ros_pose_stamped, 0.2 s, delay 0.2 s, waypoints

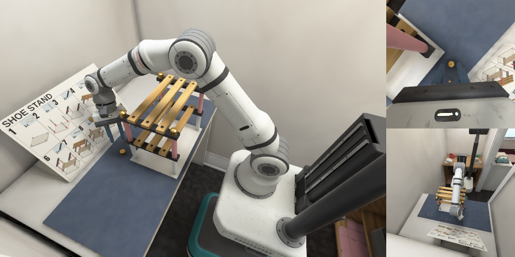R 618 76 975, -24 25 -94, 72 69 0, 30. Base. Camera 198 428 1572, 20 -64 -74, -93 -35 6
pose: {position: {x: 0.6185, y: 0.0757, z: 0.9745}, orientation: {x: -0.385, y: -0.906, z: -0.066, w: 0.162}}
gripper: {position: 0.0301}
base: {forward: 0.0000, left: 0.0000, turn_left: 0.000}

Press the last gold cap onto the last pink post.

pose: {position: {x: 0.6183, y: 0.0757, z: 0.9320}, orientation: {x: -0.386, y: -0.906, z: -0.067, w: 0.161}}
base: {forward: 0.0004, left: 0.0001, turn_left: -0.001}
